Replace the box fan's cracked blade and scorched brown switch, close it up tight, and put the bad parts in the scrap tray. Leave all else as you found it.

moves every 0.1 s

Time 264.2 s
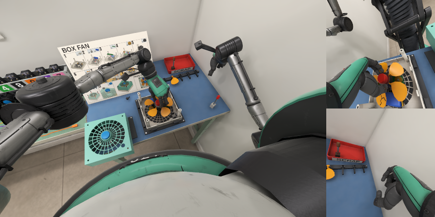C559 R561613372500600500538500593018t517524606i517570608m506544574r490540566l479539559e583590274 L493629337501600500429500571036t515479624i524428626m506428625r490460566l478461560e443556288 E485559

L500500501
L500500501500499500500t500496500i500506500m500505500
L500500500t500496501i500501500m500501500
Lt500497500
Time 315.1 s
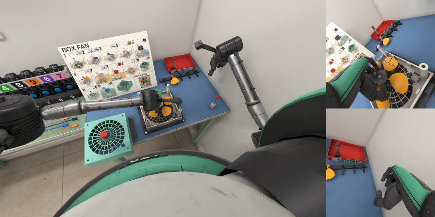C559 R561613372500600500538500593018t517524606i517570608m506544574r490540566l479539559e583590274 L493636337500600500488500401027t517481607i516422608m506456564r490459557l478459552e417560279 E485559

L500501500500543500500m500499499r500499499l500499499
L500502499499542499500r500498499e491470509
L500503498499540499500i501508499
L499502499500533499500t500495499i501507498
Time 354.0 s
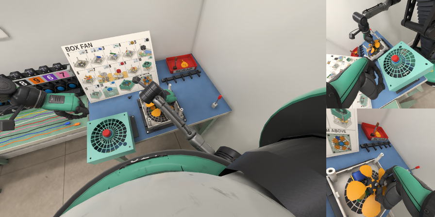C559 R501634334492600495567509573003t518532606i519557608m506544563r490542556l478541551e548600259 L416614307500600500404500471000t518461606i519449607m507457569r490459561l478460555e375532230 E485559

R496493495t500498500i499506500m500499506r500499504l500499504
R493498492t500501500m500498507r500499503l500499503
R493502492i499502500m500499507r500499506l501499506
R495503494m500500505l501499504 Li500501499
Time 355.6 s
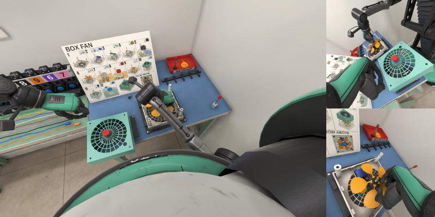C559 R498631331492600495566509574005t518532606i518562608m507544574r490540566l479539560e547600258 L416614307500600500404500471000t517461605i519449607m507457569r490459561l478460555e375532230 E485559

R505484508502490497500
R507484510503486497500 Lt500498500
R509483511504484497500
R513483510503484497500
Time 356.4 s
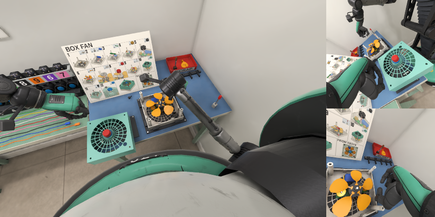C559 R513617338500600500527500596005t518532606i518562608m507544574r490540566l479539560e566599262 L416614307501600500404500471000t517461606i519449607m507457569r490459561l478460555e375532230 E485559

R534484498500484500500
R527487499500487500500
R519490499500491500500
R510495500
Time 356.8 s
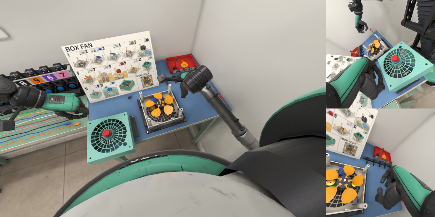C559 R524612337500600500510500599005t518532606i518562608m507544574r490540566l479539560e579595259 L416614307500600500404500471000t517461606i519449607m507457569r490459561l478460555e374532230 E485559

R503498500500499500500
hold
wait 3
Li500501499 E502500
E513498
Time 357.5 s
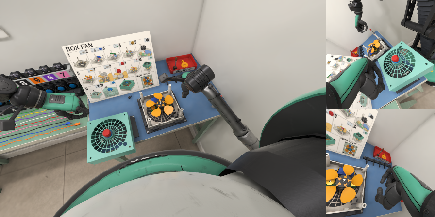C559 R525612337500600500510500599005t518532606i518562608m507544574r490540566l479539560e581595259 L416614307500600500404500471000t517461606i519449607m507457569r490459561l478460555e374532230 E485559

R500500500 E536496
E566493
E596490
E623487
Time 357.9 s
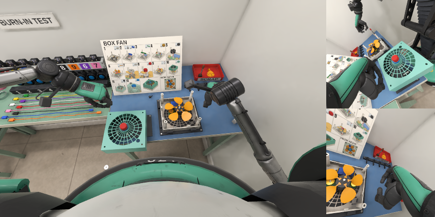C558 R553613326500600500538500592005t518532606i518562608m507544574r490540566l479539560e585596234 L441615328500600500400500500000t517460606i519449607m507457569r490459561l478460555e379533266 E502557

E645485
E659483
E665483
E662483
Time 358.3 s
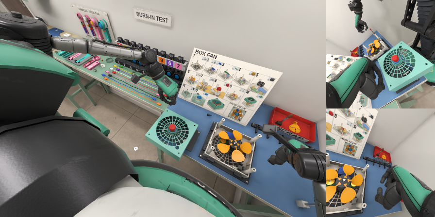C553 R600614271500600500588500548005t518532606i518562608m507544574r490540566l479539560e567597181 L513616343500600500422500562000t517460606i519449607m507457569r490459561l478460555e426534334 E540553

E652484
E635486
E610488
E580491
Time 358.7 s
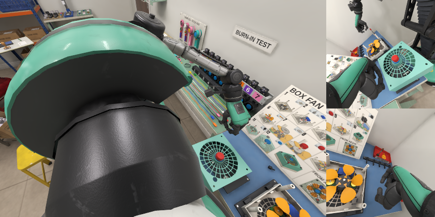C549 R606615211500600500600500494005t518532606i518562608m507544574r490540566l479539560e530598152 L571617318500600500467500594000t517460606i519449607m507457569r490459561l478460555e493536357 E573549

E547495
hold
hold
hold
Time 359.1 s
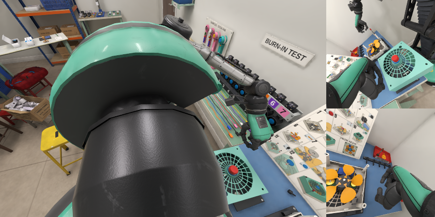C549 R603616199500600500598500482005t518532606i518562608m507544574r490540566l479539560e520598149 L581618309500600500478500598000t517460606i519449607m507457569r490459561l478460555e508536357 E580549

hold
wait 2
R499504508500505501500
R498508516501511501500
R497510523502515502500
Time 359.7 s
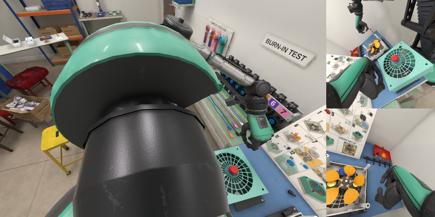C548 R602617202499600501597501474005t518532606i518562608m507544574r490540566l479539560e521600154 L581618309500600500479500598000t517460606i519449607m507457569r490459561l478460555e508536357 E580549

R496511526502517502500
R496511527501517502500
R496512526501517502500e507505532
R496512526502518502500e506503532
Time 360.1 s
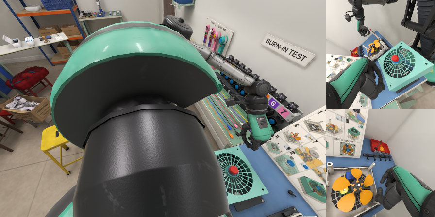C549 R601622213497600504587505451005t518532606i518562608m507544574r490540566l479539560e523603168 L581618309500600500479500598000t517460606i519449607m507457569r490459561l478460555e508536357 E580549

R496512525502518502500 Li500502499
R496511522502516502500
R497513518502514502500
R498516512501509502500
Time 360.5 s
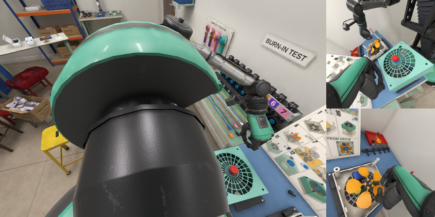C549 R599627223495600508573509432005t518532606i518562608m507544574r490540566l479539560e524603180 L581618309500600500479500598000t517460606i519449607m507457569r490459561l478460555e508536357 E580549

R499519507
R499520503
R500518500
R500511499
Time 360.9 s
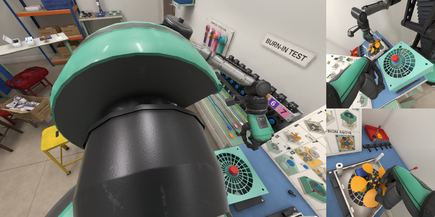C548 R598635225494600508571509430005t518532606i518562608m507544574r490540566l479539560e522603182 L581618309500600500479500598000t517460606i519449607m507457569r490459561l478460555e508536357 E580549

hold
hold
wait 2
R499501500
R499502501
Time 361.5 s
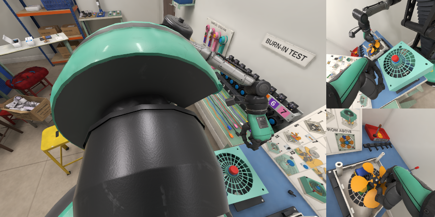C549 R598636225494600508571509430005t518532606i518562608m507544574r490540566l479539560e522603182 L581618309500600500479500598000t517460606i519449607m507457569r490459561l478460555e508536357 E580549

R499503502
R499503502
R500503500
R500503500
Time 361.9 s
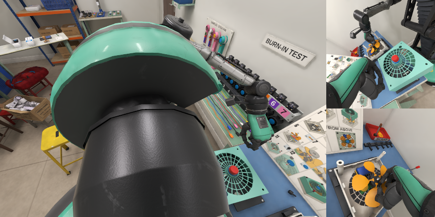C549 R598638226494600508571509430005t518532606i518562608m507544574r490540566l479539560e522603182 L581618309500600500479500598000t517460606i519449607m507457569r490459561l478460555e508536357 E580549

R500503500
R500503500
R500503499
hold
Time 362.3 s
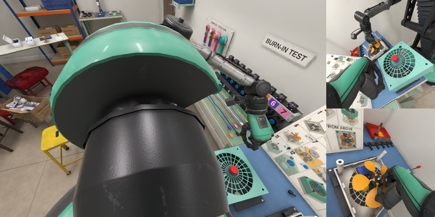C549 R598639226494600508571509430005t518532606i518562608m507544574r490540566l479539560e522603182 L581618309500600500479500598000t517460606i519449607m507457569r490459561l478460555e508536357 E580549

R500502500
R500503500
hold
R500500500
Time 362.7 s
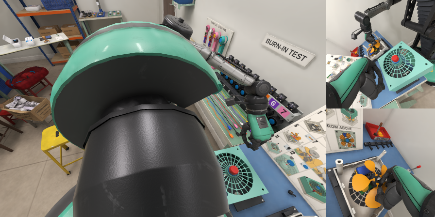C548 R598639225495600508571509430005t518532606i518561607m507544574r490540566l479539560e522603182 L581618309500600500479500598000t517460606i519449607m507457569r490459561l478460555e508536357 E580549

hold
hold
Ri499501501
hold
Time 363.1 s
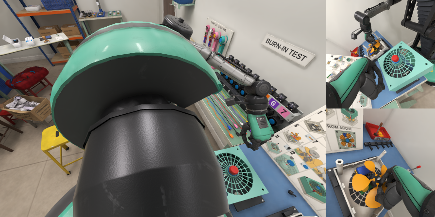C549 R598639225495600508571509430005t518532606i518561607m507544574r490540566l479539560e521603182 L581618309500600500479500598000t517460606i519449607m507457569r490459561l478460555e508536357 E580549

hold
R500490500
R502481498500498499500
R507477495498493498500
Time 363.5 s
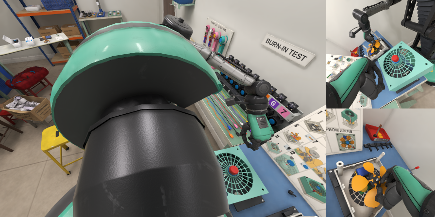C549 R598635225495600508571509431005t518533606i518562608m507544574r490540566l479539560e522603181 L581618309500600500479500598000t517460606i519449607m507457569r490459561l478460555e508536357 E580549

R510479491496488497500
R512480487496484496500i500499499
R511480484496482496500
R507479476497482497500
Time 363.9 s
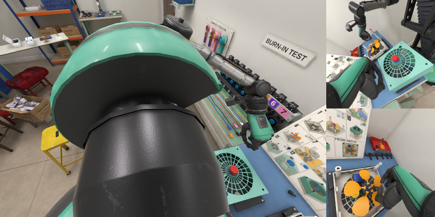C549 R603627220499600501585501447005t518532606i518562608m507544574r490540566l479539560e525603174 L581618309500600500479500598000t517460606i519449607m507457569r490459561l478460555e508536357 E580549

R503480467499482499500
R499481462500481500500
R496482462500482500500e490491454
R496485469500485500500
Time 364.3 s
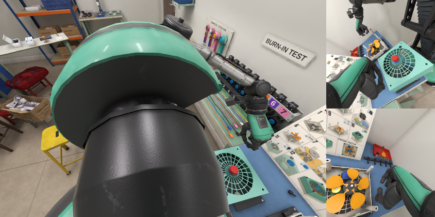C548 R604619205500600500596500472005t518532606i518561608m507544574r490540566l479539560e522601156 L581618309500600499479500598000t517460606i519449607m507457569r490459561l478460555e508536357 E580549

R498489478500489500500
R499494488
R500498496500499500500
R500500500
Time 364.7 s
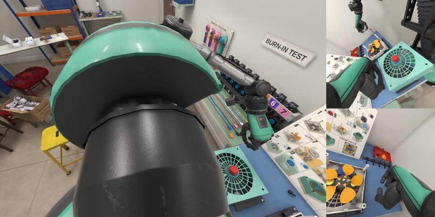C548 R603616198500600501598500482005t518532606i518561608m507544574r490540566l479539560e520598149 L581618309500600500479500598000t517460606i519449607m507457569r490459561l478460555e508536357 E580549

R500500500500500500500
hold
hold
Lt503499500i500497503
Lt519491502i498478512m499500516r500502506l501500501
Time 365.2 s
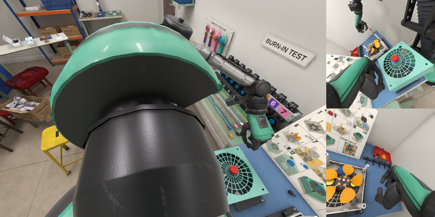C548 R603616198500600501598500482005t518532606i518561608m507544574r490540566l479539560e520598149 L581618309500600500479500598000t518461606i519448608m507457569r490459561l478460555e508536357 E580549

Lt538478498i503438510m497476549r499495536l501502514
Lt543466488i510419489m497424551r493456558l493484542
R500500500 Lt532462478i514438478m500394514r492402533l478443543
Lt513472481i511468476m502413478r489401494l471420512
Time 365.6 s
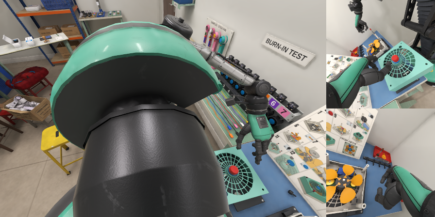C549 R603616198500600501598500482005t518532606i518561608m507544574r490540566l479539560e520598149 L581618309500600500479500598038t567428597i527366607m503384626r487413622l471442600e508536357 E580549

Lt503487490i507488487r490441473
Lt499494496m501488487l494473483
Lt499497499i502498497r498496494l499490490
Lr499496495l499494493
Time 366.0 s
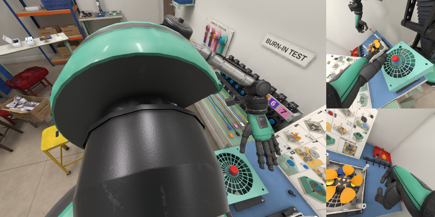C549 R603616199500600501598500482005t518532606i518561608m507544574r490540566l479539560e520598149 L581618309500600500479500598049t570413586i534354594m506343598r477356598l451379586e508536357 E580549

Lt499499500m498504505
Lr500497496
Lm498504505
Lm499504505
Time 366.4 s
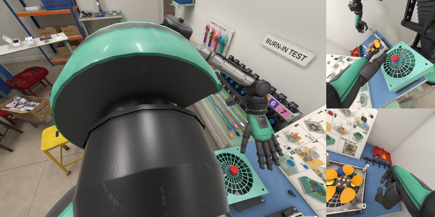C549 R603616199500600501598500482005t518532606i518561608m507544574r490540566l479539560e520598149 L581618309500600500479500598047t569412586i534354593m504347603r477352594l450376582e508536357 E580549

Lm498504505
Lm496504505
Lm498505504
Lm499505504
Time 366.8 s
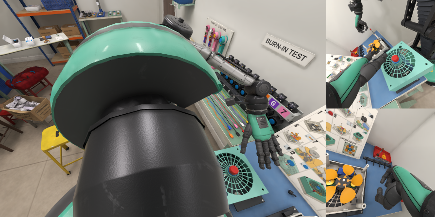C549 R603616199500600501598500482005t518532606i518561608m507544574r490540566l479539560e520598149 L581618309500600500479500598043t569412586i534354593m500354610r477353594l450376582e508536357 E580549

Lm500504504
Lm500505504
Lm500505504
Lm500505504
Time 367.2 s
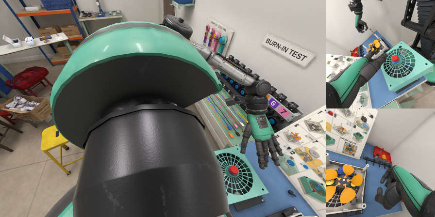C549 R603616198500600501598500482005t518532606i518561608m507544574r490540566l479539560e520598149 L581618309500600500479500598039t569412586i534354593m501362618r477353594l450376582e508536357 E580549

Lm500505504
Lm500505504 B499501499
Lm501505504 B497502496
Lm501505503 B494505492
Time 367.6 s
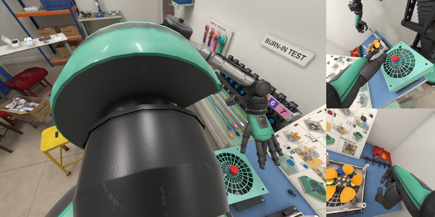C548 R603616199500600501598500482005t518532606i518561608m507544574r490540566l479539560e520598149 L581618309500600500479500598036t569412586i534354593m501369622r477353594l450376582e507536357 E580549

Lm500505503 B491508487
Lm500505503 B487512482
Lm500505503 B484514478
Lm500506503 B482517475
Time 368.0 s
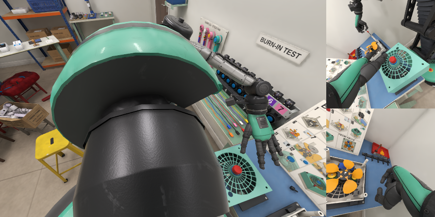C548 R603616198500600501598500482005t518532606i518561608m507544574r490540566l479539560e522598148 L581618309500600500479500598031t569412586i534354593m501378627r477353594l450376582e508536356 E580549

Lm500506503 B479519471
Lm500506503 B476522466
Lm500506502 B474524463
Lm500506502 B472526460
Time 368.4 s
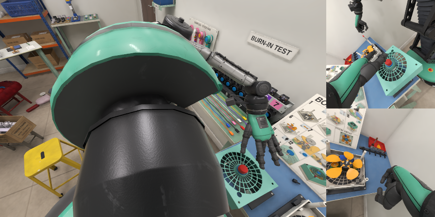C548 R603616199500600501598500482005t518532606i518561608m507544574r490540566l479539560e523598148 L581618309500600500479500598027t569412586i534354593m502386631r477353594l450376582e508536356 E580549

Lm500506502 B469528457
Lm500506502 B467530454
Lm500506502 B466532451
Lm500506502 B465533449
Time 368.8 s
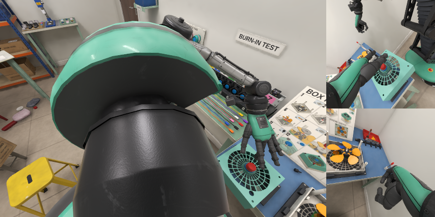C548 R603616199500600501598500482005t518532606i518561608m507544574r490540566l479539560e524598148 L581618309500600500479500598023t569412586i534354593m502393633r477353594l450376582e508536356 E580549

Lm501506501 B464535448
Lm501506501 B463536447
Lm500506501 B462536445
Lm500506501 B461536444
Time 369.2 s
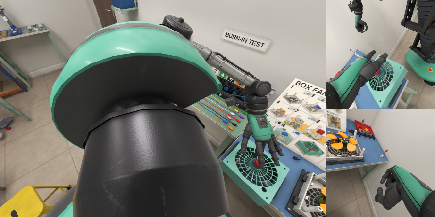C549 R603616198500600501598500482005t518532606i518561608m507544574r490540566l479539560e524598148 L581618309500600500479500598019t569412586i534354593m502401635r477353594l450376582e508536355 E580549

Lm500506501 B461537444
Lm500506501 B461537444
Lm500506501 B461537445
Lm500506500 B462536445
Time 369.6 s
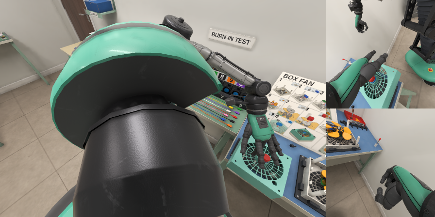C548 R603616199500600501598500482005t518532606i518561608m507544574r490540566l479539560e524598148 L581618309500600500479500598015t569412586i534354593m502409636r477353594l450376582e508536356 E580549

Lm500506500 B463535446
Lm500506500 B464534448
Lm501506500 B465533450
Lm501506500 B466532452
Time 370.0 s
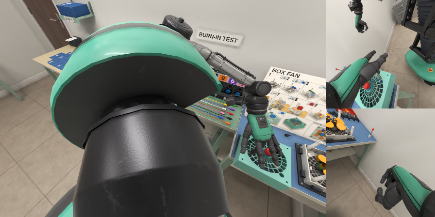C548 R603616199500600501598500482005t518532606i518561608m507544574r490540566l479539560e524598148 L581618309500600500479500598011t569412586i534354593m503417636r477353594l450376582e508536356 E580549

Lm500506500 B468530454
Lm500506500 B470528457
Lm500506499 B472526460
Lm500506499 B474523464
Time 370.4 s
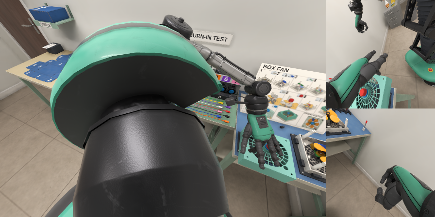C549 R603616198500600501598500482005t518532606i518561608m507544574r490540566l479539560e523598148 L581618309500600500479500598007t569412586i534354593m503425636r477353594l450376582e508536356 E580549

Lm500506499 B477521468
Lm500506499 B479519471
Lm501506499 B482516475
Lm501506499 B485513479
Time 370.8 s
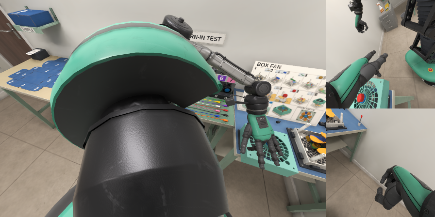C549 R603616198500600500598500482005t518532606i518561608m507544574r490540566l479539560e522598148 L581618309500600499479501598004t569412586i534354593m504433634r477353594l450376582e508536356 E580549

Lm500506499 B488511483
Lm500506498 B491508487
Lm500506498 B494505492
Lm500505498
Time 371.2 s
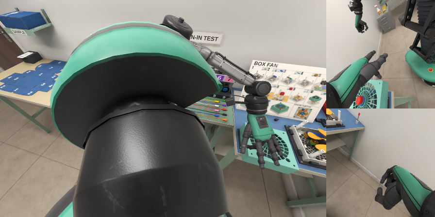C549 R603616198500600500598500482005t518532606i518561608m507544574r490540566l479539560e521598148 L581618309500600500479500598000t569412586i534354593m504441632r477353594l450376582e508536356 E580549

Lm500505498
hold
Lm500503499
Lm500502499
